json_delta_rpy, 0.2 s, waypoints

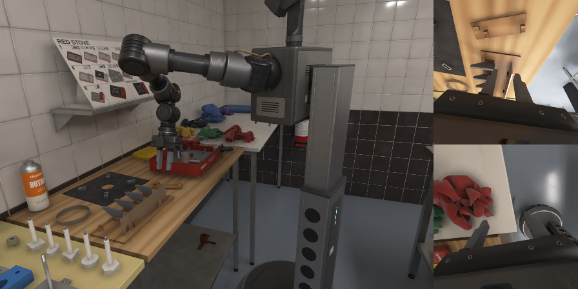R 403 -382 132, 16 -6 -98, -93 -34 -13, 76. L 356 439 118, -12 30 -95, -97 -25 4, 34. Camera -444 1059 513, 62 -73 -30, -77 -64 -2

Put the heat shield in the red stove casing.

{"right": {"position": {"x": 0.1, "y": 0.7, "z": 0.7}, "rotation": {"roll": -0.1, "pitch": 0.0, "yaw": 0.0}}, "left": {"position": {"x": -31.3, "y": 58.8, "z": -11.3}, "rotation": {"roll": 2.4, "pitch": -0.6, "yaw": 2.5}}}
